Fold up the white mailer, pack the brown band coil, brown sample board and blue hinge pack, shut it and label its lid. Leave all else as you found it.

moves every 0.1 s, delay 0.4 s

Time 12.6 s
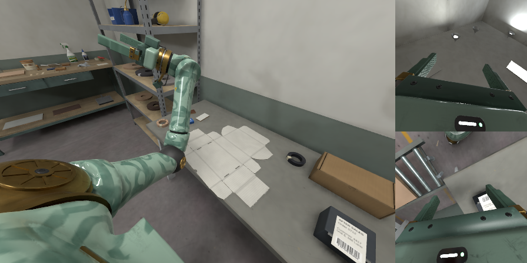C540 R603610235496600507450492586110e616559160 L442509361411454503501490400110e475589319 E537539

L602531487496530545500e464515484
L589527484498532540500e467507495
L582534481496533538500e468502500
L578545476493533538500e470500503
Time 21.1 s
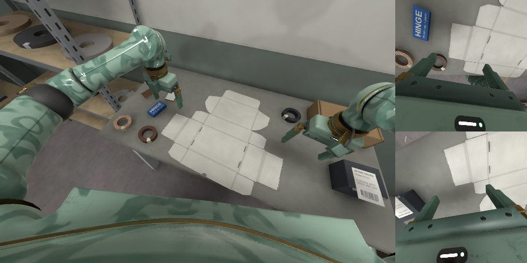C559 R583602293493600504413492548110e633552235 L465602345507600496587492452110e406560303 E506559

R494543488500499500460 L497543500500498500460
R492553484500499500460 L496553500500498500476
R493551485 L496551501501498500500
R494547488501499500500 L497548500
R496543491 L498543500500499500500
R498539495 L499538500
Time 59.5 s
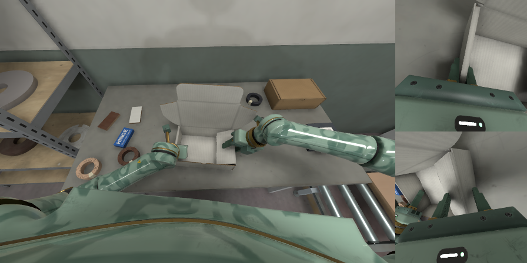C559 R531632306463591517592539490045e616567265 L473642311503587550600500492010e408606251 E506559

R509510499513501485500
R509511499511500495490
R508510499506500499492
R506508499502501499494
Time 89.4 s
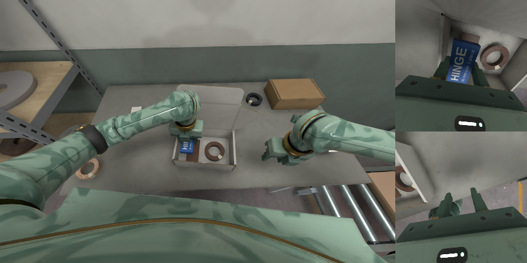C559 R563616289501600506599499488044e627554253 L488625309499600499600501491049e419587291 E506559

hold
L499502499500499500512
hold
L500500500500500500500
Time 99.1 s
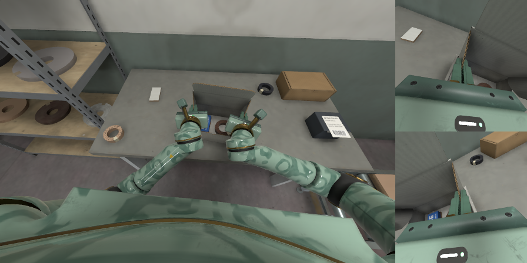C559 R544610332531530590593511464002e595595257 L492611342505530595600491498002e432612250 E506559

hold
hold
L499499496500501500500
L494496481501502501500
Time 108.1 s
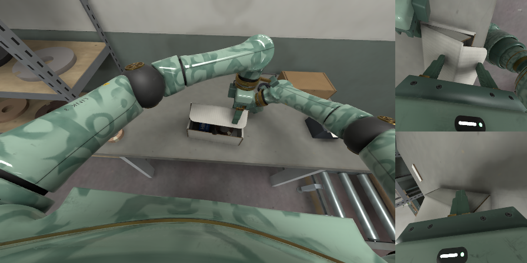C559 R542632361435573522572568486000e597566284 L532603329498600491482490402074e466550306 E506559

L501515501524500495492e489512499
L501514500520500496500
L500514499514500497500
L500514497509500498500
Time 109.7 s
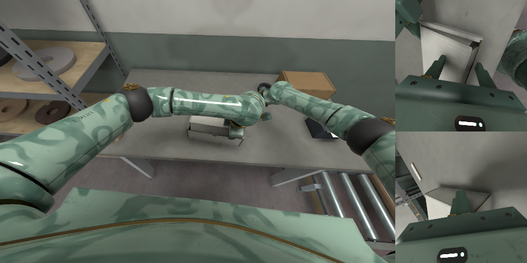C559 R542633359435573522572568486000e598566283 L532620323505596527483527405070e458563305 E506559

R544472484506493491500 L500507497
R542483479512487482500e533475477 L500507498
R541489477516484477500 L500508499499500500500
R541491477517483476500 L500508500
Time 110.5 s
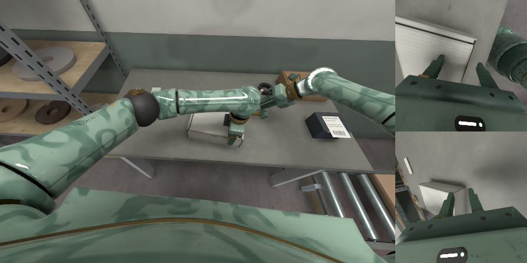C559 R570617353449582526585552506033e617553271 L531626320501600504483504402076e461565303 E506559

R523494488510490486500e510500476 L500486500
R508497495e503511488
Re499517494
Re497519496
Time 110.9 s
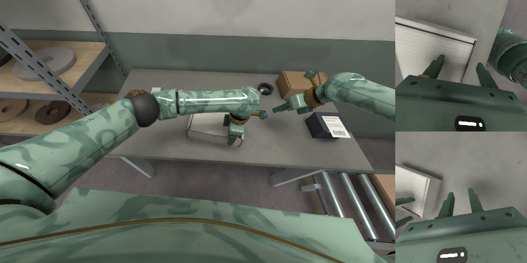C559 R587613344472588538592514536033e627547257 L531626320501600504483504402075e460565303 E506559

Re496520496
R499500499e496520496
Re495521497
Re493523497
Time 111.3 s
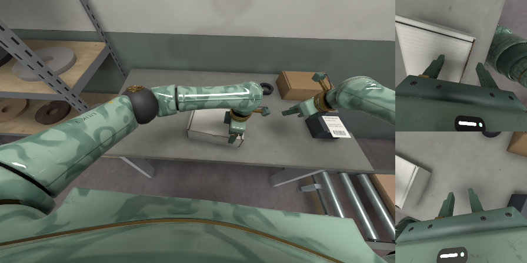C559 R593612340479588543589499545033e629550250 L531622320501600503483503402075e460563304 E506559

Re491525497
Re490526497
Re488528498
Re485529499
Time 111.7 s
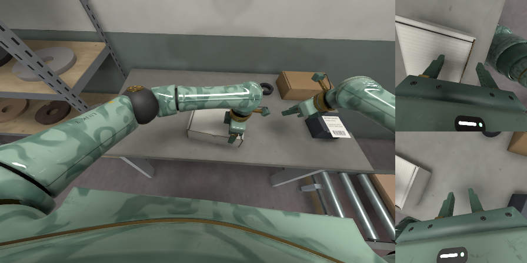C559 R593612341479588543589499545033e628558248 L531623320501600503483503402075e460563304 E506559

R499499500e482530500
R499499500e479530502
R504498498502498496500e482527498 L498495502500500500460
R519495490508492488500e497513481 L491480511500500500460
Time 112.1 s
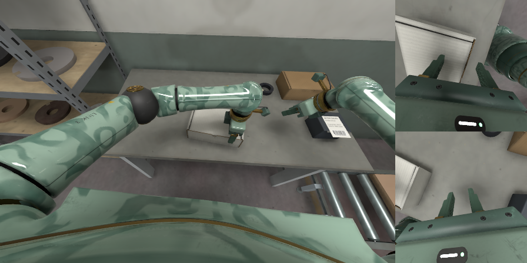C559 R593612340479588543589499545033e623569247 L531623320501600503483503402075e460563304 E506559

R534492482514487480500e511501462 L480470520500500500460
R543491477518485476500e516493450 L466473526500500500463
R545494475518484476500e513492445 L456483529
R549499473517483476500e507494441 L449489532
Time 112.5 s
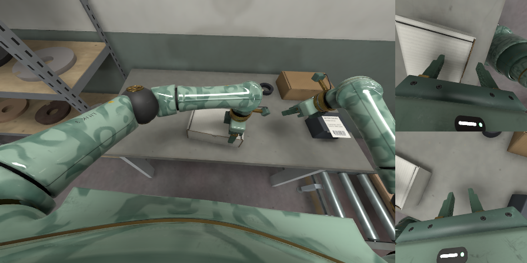C559 R594612340480588544589497546033e616581247 L531622320501600503483503402068e460563305 E506559

R553503470517483476500e498498440 L448490533
R556506467517484476500e491501442 L448490531500500501500
R555506467517485476500e487501448 L455490527
R549507470515487478500e489498460 L474495515
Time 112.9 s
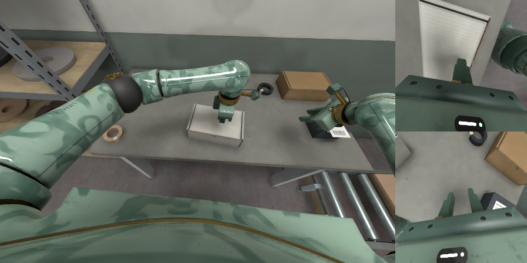C559 R610609332496579561572460557033e621580228 L519612330501600503483503402000e448558309 E506559

R545506473514488480500e491496470 L491498506
R540508476512489483500e490502481
R537512477511490484500
R526512484509492487500
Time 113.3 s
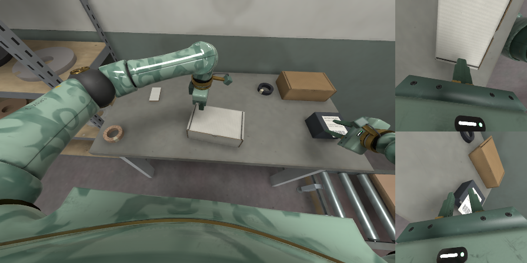C559 R635610318504560580533424555033e618579201 L496607344501600503483503402000e431555311 E506559

R512507492
hold
hold
hold
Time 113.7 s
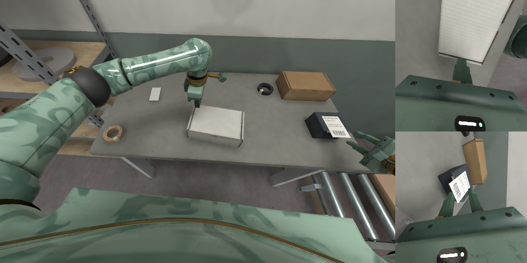C559 R649614309504547588509412546033e614581196 L495607344501600503482503402000e430555311 E506559

hold
R501512507510500499500
R502524515519500499500
R500526520521500499500
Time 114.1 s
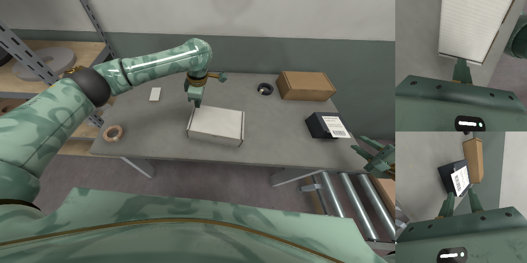C559 R653616307503542590502409542033e611584196 L496607344500600503483503402000e431555311 E506559

R499518522518500499500
R498509523511500499500e482518541
R499503522e493508530
R500500514
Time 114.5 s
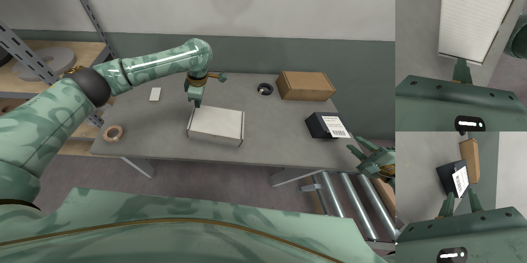C559 R654620309504531595501405531033e604594203 L496607344500600503483503402000e431555311 E506559

R501500505500501500467
hold
hold
R500500499499500500500
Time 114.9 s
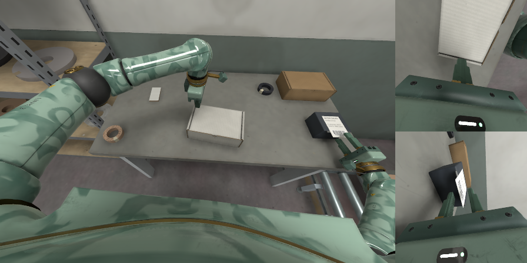C559 R653625318504513599500401513033e595603220 L496607344500600503483503402000e431555311 E506559

hold
R500499497501500500500
R500497495503500500500
R499492491505500500500e493504499
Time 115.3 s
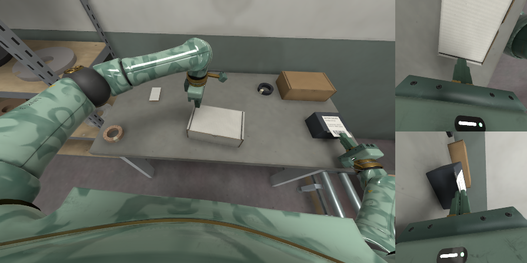C559 R653625320504513599500401513000e595603221 L496607344501600503483503402000e431555311 E506559

R499486485505500500500e490505496
R499477478e492503483
R499468472
R499465471498500500500
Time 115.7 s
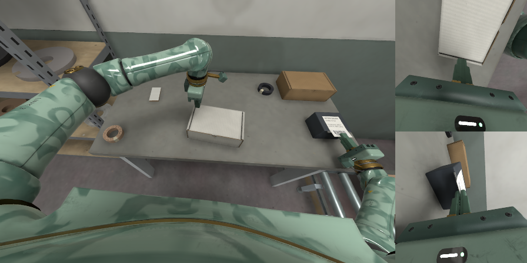C559 R653625319504511599501401511000e595603221 L496607344500600503483503402000e430555310 E506559

R499468475497499500500
R499481486498499500500
R500492496
hold
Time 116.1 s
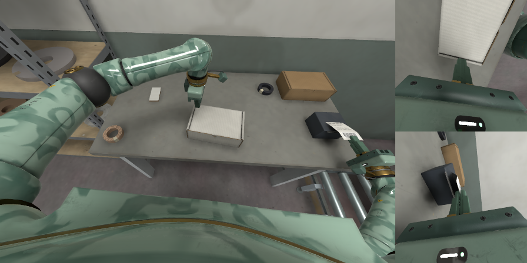C559 R653616311504507600501400507000e592604214 L496607344500600503483503402000e431555311 E506559

hold
R471500508500490500500
R442499516499480499500
R428499520499475499500e501499498
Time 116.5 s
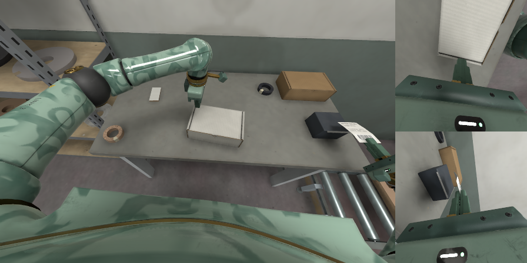C559 R653608305504511599501401511000e593602205 L496607344500600503483503402000e431555311 E506559

R427499520499474499500e505498501
R427499519499474500500e506498506
R428499519499474499500e507499512
R427499518499474499500e509499517
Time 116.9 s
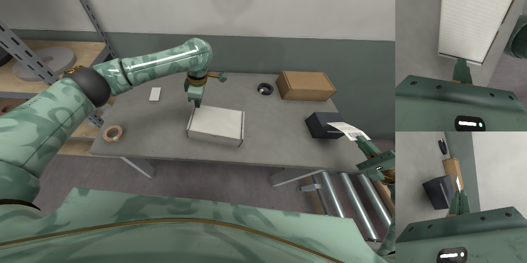C559 R642608308491511599499401511000e593602205 L496607344500600503483503402000e431555311 E506559

R428499518499474499500e509499522
R429499517499474499500e509499527
R430499516499474499500
R429499516499474499500
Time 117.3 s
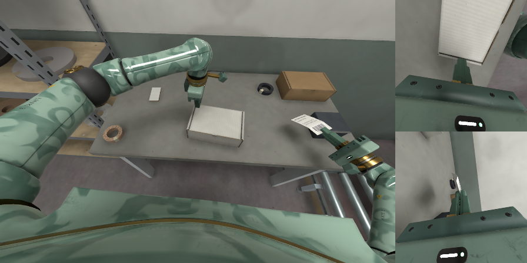C559 R612607316457513589493401511000e595601207 L496607344500600503483503402000e431555311 E506559

R430499516499474499500
R431499515499475499500
R432499515499475499500
R436500514499478499500
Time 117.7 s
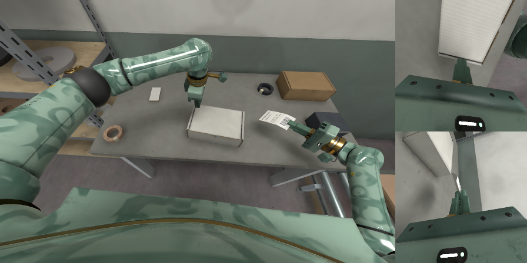C559 R582607324428515568488401509000e598601218 L496607344500600503483503402000e431555311 E506559

R441501514499481499500
R448503513499489499500
R457506513500496499500
R474514508
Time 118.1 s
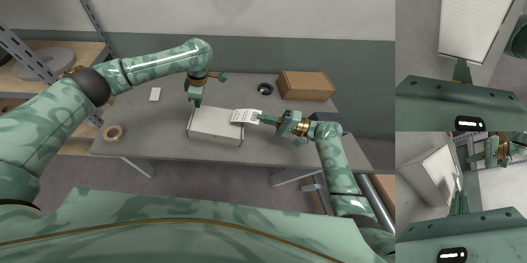C559 R554607330409516538485401506000e596602237 L496607344500600503483503402000e431555311 E506559

R489521503 L503501499
R499521500 L519512495500501500500
R503517499500500500500 L535523490500502500500
R505514499 L538528489500502500500
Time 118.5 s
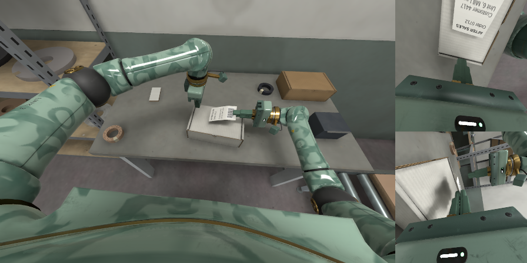C559 R532609336404517521483402504000e587602252 L496607344500600503483503402000e431555311 E506559

R504511499 L531528492
R502508499 L518527496
R502507499 L508524498
L502520499
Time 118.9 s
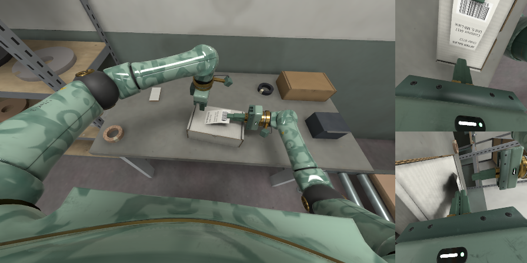C559 R530617337404517521483402504000e583603253 L503612342500600503481503402000e437558310 E506559

R500501499 L501517499
L500510499
L500510499
hold
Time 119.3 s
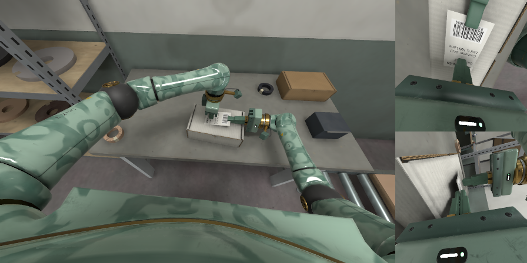C559 R531621337404517521483402504000e582603253 L511623341500600503481503402000e447564307 E506559

hold
R500496500498500500513
R502493499
R508494498
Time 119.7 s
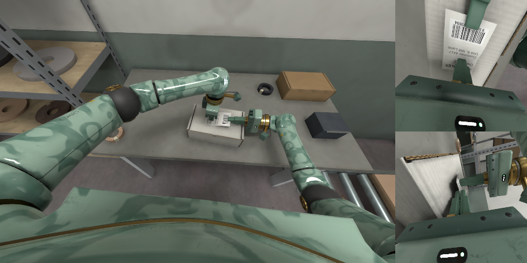C559 R531622337404517522483402503000e582603253 L512626341500600504480504402000e447565307 E506559

R517497496
R525497496500499501500
R532494494500499500540 L501508499
R546484491499500495540 L502500499
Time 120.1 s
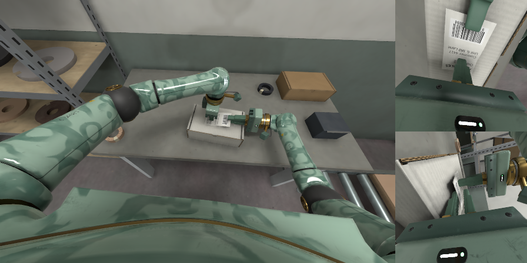C559 R531620337404518522482402503013e583603253 L512626341501600504480504402000e447565307 E506559

R559478487497500488520 L506492499500500500500
R564469486495500479500 L518491496
R557467487494499473500 L528496493
R536477491496499480500 L521508494
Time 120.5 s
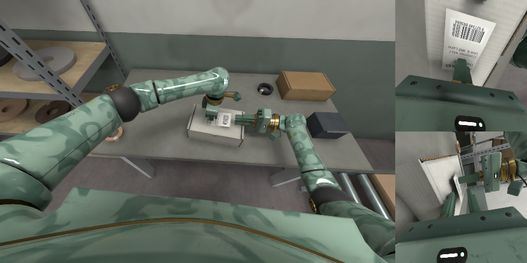C559 R540618335404517522484401503040e588602251 L512626341501600503480504402000e448565307 E506559

R514492497498500492500 L508515498
R501500500 L500513500
hold
hold
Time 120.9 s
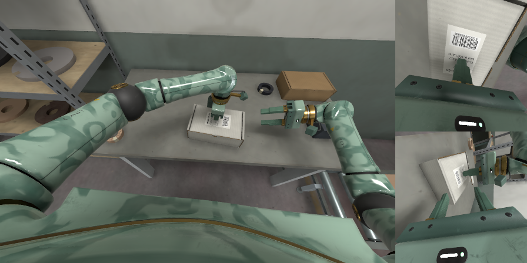C559 R564606329412543520458410509060e608590246 L518624339501600503480503402000e453564307 E506559

L499508500
L502500499
L507492498
L520491496
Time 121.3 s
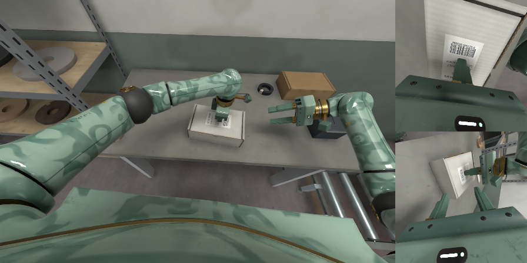C559 R568604329415550519451413511060e612587247 L521626339501600504480504402000e456565306 E506559

L528496494
L522508494
L508515498
L500512500
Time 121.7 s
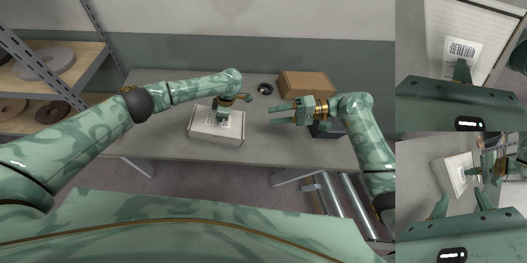C559 R568604328415550519452413511060e612586246 L522625338500600503480503402000e457564305 E506559

hold
hold
hold
hold
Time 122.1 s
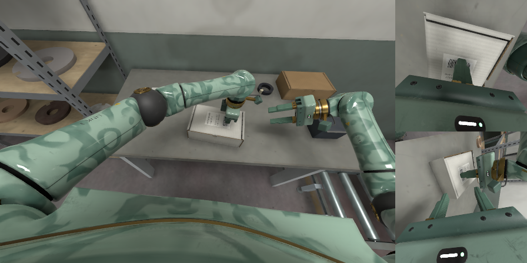C559 R568604329415550519452413511060e611586246 L530626337500600503480503402000e466563303 E506559

R500500501
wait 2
L498495500
L495480500500500500530
R500499501 L479466500
L460462498500500500540
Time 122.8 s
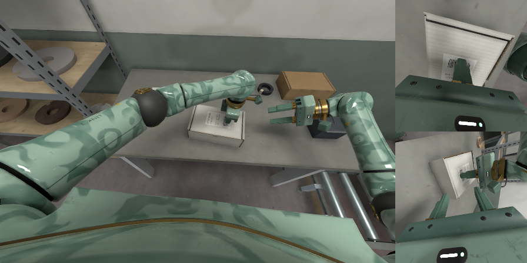C559 R568604329415550519452413511060e612587247 L530626337501600504480504402000e466563303 E506559

L446465499499500500530
L442470501
L440476503
L439481504
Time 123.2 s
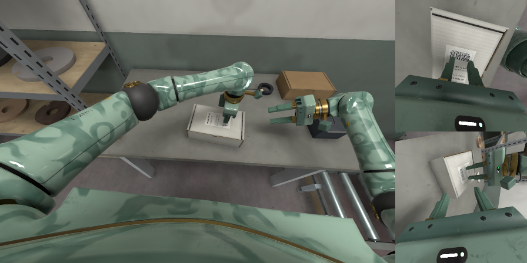C559 R568604329415549519452413511060e611586246 L525617337501600504480504402044e460561305 E506559

L437484505
L440484505
L461489503
hold
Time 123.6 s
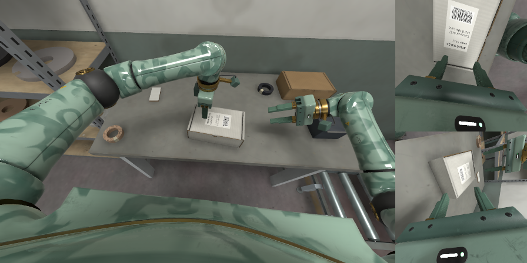C559 R568604329415549519452413511060e611586246 L502605337501600504480504402060e436556311 E506559

hold
L500500500
hold
hold
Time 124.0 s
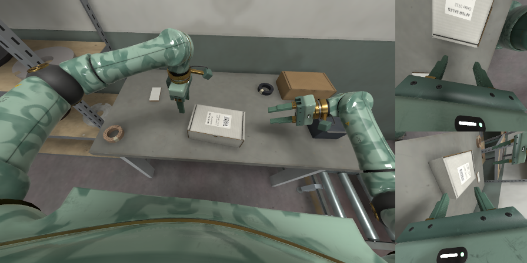C559 R568604329415550519452413511060e612586246 L482600339502600503480504402060e416552309 E506559

R499500499
R499499498 L499499499
hold
hold
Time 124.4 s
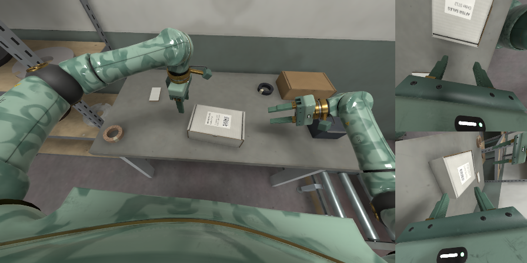C559 R568604329415550519452413511060e612586246 L482600339501600503480503402060e416552309 E506559

hold
hold
hold
hold
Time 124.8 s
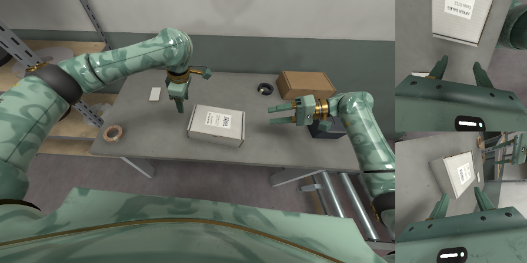C559 R568604328415550519452413511060e612586246 L482600339501600503480503402060e415552309 E506559

hold
hold
hold
hold
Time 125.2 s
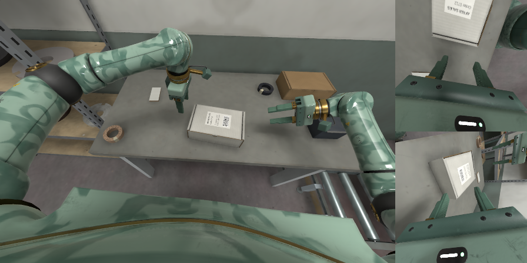C559 R568604328415550519452413511060e612586246 L482600339501600503480503402060e415552309 E506559

hold
hold
hold
hold
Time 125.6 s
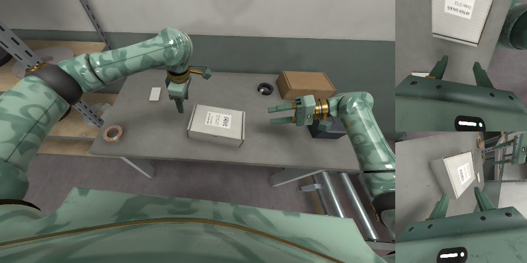C559 R568604328415550519452413511060e612586246 L482600339501600503480503402060e415552309 E506559

done
